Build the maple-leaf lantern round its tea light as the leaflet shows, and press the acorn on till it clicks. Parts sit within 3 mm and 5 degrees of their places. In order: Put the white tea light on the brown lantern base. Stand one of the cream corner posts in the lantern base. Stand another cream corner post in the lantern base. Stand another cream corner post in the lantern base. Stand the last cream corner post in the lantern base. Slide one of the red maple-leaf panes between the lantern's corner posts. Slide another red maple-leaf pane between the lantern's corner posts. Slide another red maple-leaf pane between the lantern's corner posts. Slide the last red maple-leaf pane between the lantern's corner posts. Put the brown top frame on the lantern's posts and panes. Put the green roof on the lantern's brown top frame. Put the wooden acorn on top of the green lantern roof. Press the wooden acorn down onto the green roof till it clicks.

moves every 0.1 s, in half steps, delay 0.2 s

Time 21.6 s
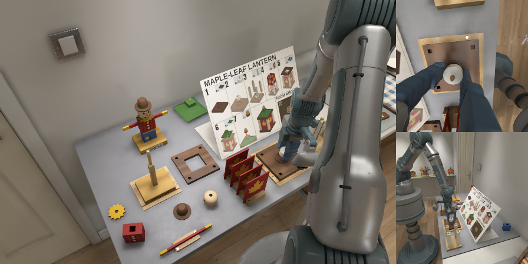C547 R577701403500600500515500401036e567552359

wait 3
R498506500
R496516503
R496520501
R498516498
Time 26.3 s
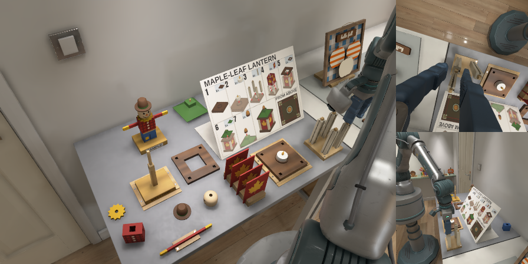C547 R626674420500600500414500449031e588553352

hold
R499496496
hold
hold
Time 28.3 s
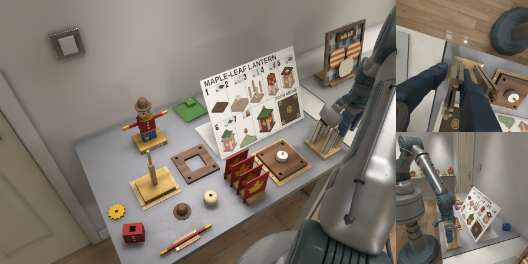C547 R626690421500600500414500449031e591562358

R500496498500500500481
hold
hold
R499498496
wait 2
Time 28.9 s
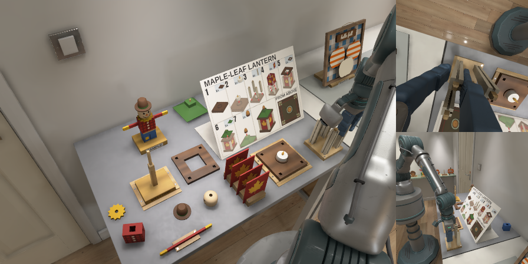C547 R626690421500600500414500449019e591562358

hold
R499498496500500500490
hold
hold
hold
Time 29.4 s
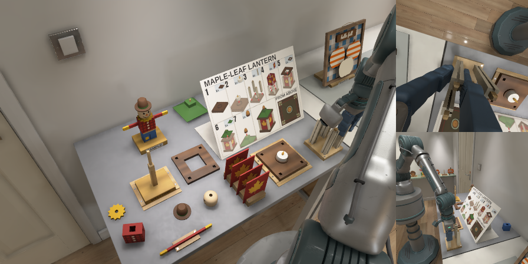C547 R626690421500600500414500449019e591562358

hold
R500480498
R499458496
R499422496
R499396496502502500500
R499376496
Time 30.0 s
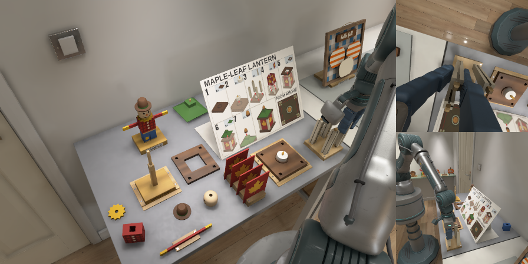C547 R626683421500600500414500449019e590558355

R495372495500506500500
R489378494498516500500
R480392489498528500500
R462420481500550502500
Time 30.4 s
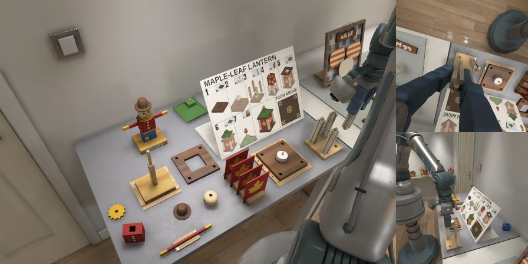C547 R626661421500600501412501452019e586548349

R446450473500570502500
R440476470500580502500
R438492471500582500500
R440508470500582500500
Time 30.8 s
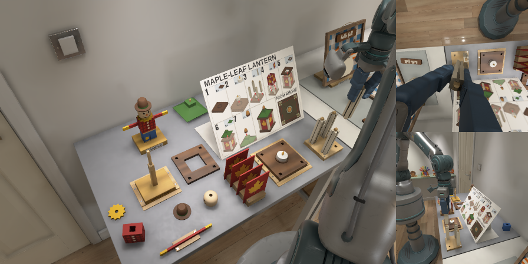C547 R617646417500600500401500490019e580539341

R438520471500582502500
R440544472500582502500
R444568474500578502500
R453594476500566502500
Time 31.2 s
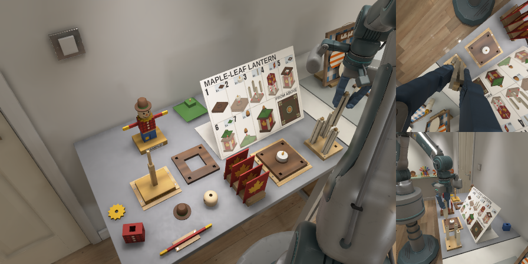C547 R605649412500600500412500547019e574533337

R462604481502552500500
R471598485502540500500
R477578488502528500500
R486552492500516500500
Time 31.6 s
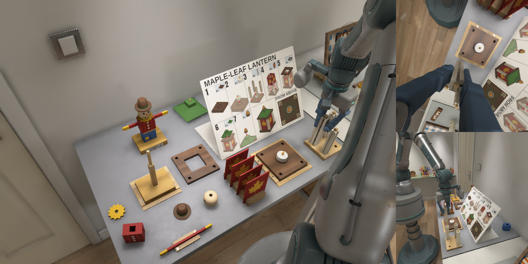C547 R595671407500600500443500582019e572538344

R495532495500508500500
R500514498
hold
hold
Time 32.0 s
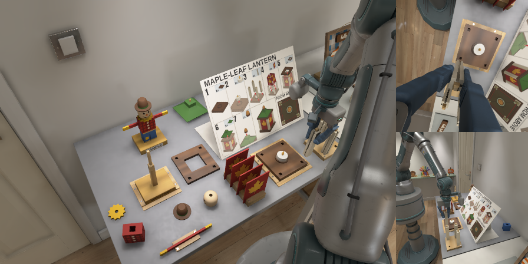C547 R593680407500600500450500587019e572541348

hold
hold
hold
R499498496
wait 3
R491514496
R484530491502498502500
R486534492
